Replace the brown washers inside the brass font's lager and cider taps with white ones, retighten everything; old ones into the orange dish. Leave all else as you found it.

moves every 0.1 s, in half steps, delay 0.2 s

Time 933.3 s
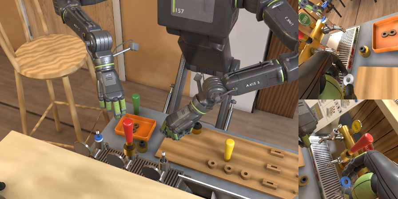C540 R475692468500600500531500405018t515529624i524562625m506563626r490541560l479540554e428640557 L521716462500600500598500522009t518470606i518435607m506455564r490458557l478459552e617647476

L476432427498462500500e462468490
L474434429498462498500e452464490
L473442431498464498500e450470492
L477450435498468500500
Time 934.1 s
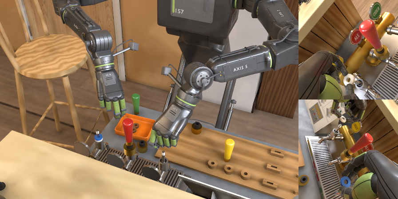C540 R475692468500600500531500405018t515529624i524562625m506563626r490541560l479540554e428640557 L510691431500600501573499569009t518470606i518435607m506455564r490458557l478459552e600635473

hold
hold
hold
hold
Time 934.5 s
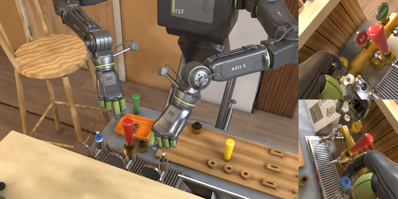C540 R475692468500600500531500405018t515529624i524562625m506563626r490541560l479540554e428640557 L510689429500600500571500571009t518470606i518435607m506455564r490458557l478459552e599635473

L502500502
L502500504
hold
L502498502
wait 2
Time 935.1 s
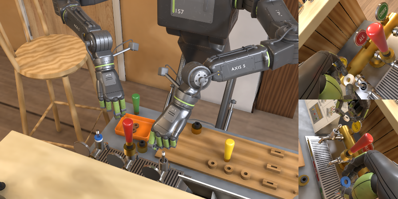C540 R475692468500600500531500405018t515529624i524562625m506563626r490541560l479540554e428640557 L510690429500600500571500571009t518470606i518435607m506455564r490458557l478459552e599635473

L502510502
L502522502
L504528500
L502528500
L502524502
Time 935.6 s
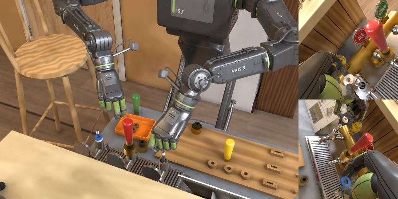C540 R475692468500600500531500405018t515529624i524562625m506563626r490541560l479540554e428640557 L510693429500600500571500571009t518470606i518435607m506455564r490458557l478459552e599636473

L502514502
L502510502
L502508502
hold
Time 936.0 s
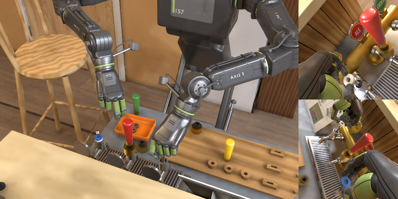C540 R475692468500600500531500405018t515529624i524562625m506563626r490541560l479540554e428640557 L510698429500600500571500571009t518470606i518435607m506455564r490458557l478459552e599639473

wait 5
L500496502
hold
hold
hold
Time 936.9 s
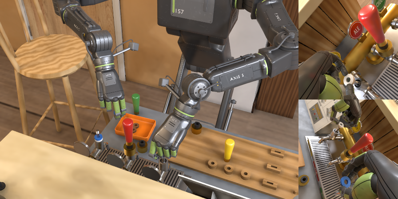C540 R475692468500600500531500405018t515529624i524562625m506563626r490541560l479540554e428640557 L510699429500600500571500571009t518470606i518435607m506455564r490458557l478459552e599640473

L502508502
L502518502
L502526502
L502530502e490510500
L500528504
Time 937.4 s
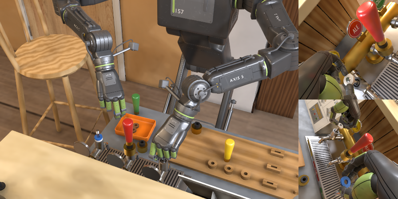C540 R475692468500600500531500405018t515529624i524562625m506563626r490541560l479540554e428640557 L510701429500600500571500571009t518470606i518435607m506455564r490458557l478459552e599641473

L500518502t499498499
Lt500499500i500501500
L502500502t500501500i500499500
Lt500503500i499497500
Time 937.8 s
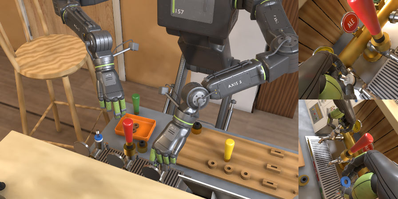C540 R475692468500600500531500405018t515529624i524562625m506563626r490541560l479540554e428640557 L510707429500600500571500571009t517470606i518435607m506455564r490458557l478459552e598643473

L502496502t500505502i499495500
L502484502t500505500m500501503r500500502l500500502
L502468502m500501505r500500504
L500454502m500500506r500501503l501502503
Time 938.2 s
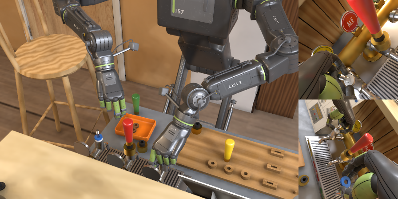C540 R475692468500600500531500405018t515529624i524562625m506563626r490541560l479540554e428640557 L510707429500600500571500571014t517473606i517432607m506455564r490458557l478459552e598643473

L502444504m500500506r500500502l500501503
L504444508r500500502
R504494502 L509452516m500500503r500500502l500500502
R512482501 L522478541r500500502
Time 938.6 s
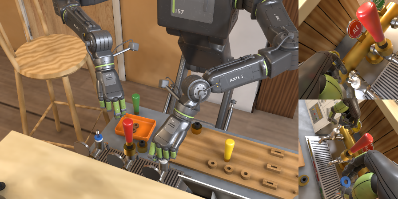C540 R475692468500600500531500405018t515529624i524562625m506563626r490541560l479540554e428640557 L510699429500600500571500571018t517476606i517430607m506456571r490459561l478460556e599639473

R524466499 L535502566m500500501r500500502l501500502e544494504
R546448492 L544518582r500500502e552500507
R569438483 L546520588l501500501e552504509
R588456470 L546522590502500500500r500501501l500501501e546508510
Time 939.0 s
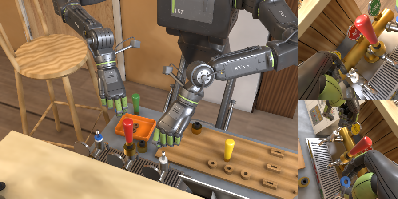C540 R477688468500600500531500405018t515529624i524562625m506563626r490541560l479540554e428638556 L514694438500600500571500571018t517476606i517430607m506456574r490459564l478460558e606636473

R598482459 L546520590r500501501
R599498449 L546520590l500501501
R593502443 L544518588
R570512427t501506499 L538516580l501500500
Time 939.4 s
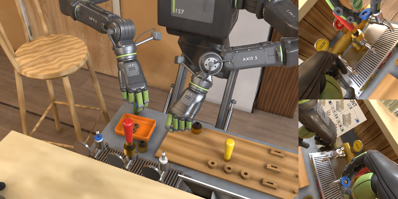C540 R495680462500600500531500405018t515529624i524562625m506563626r490541560l479540554e438634544 L524698457500600500570501571017t517476606i517430607m506456574r490460566l478461559e617638476

R540520412t501507498l500500499e587512444 L532514572e520510509
R513524409t501508498r500501499e579514452 L523510551e516502505
R492524414i499498500m500496499 L514506533
R487520437i499497499r500501498l500501499
